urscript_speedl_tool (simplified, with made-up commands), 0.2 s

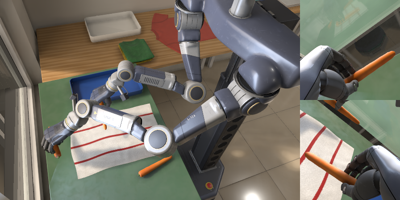R -176 876 644, -3 100 0, -96 -3 -29, 16, tips 15 30 124, 21 60 126, 4 61 125, -13 61 121, -28 57 109. L -339 873 466, -20 97 -9, 89 22 40, 13, tips 17 -35 123, 21 -63 125, 4 -63 125, -13 -63 122, -28 -60 109. Base. Camera 1791, 4 78 63, 100 -5 0

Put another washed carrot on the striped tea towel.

right: speedl(in_tool([0.168, -0.163, -0.005, 0.01, 0.01, -0.12]), a=5)
right: rq_move(251)
right: set_thumb([0.000, 0.000, 0.000])
right: set_index([0.000, 0.000, 0.000])
right: set_middle([0.000, 0.000, 0.000])
right: set_ring([0.000, 0.000, 0.000])
right: set_little([0.000, 0.000, 0.000])
left: speedl(in_tool([0.000, 0.000, 0.000, 0.00, 0.00, 0.00]), a=5)
left: rq_move(255)
left: set_thumb([0.000, 0.000, 0.000])
left: set_index([0.000, 0.000, 0.000])
left: set_middle([0.000, 0.000, 0.000])
left: set_ring([0.000, 0.000, 0.000])
left: set_little([0.000, 0.000, 0.000])
set_base([0.000, 0.000, 0.00])
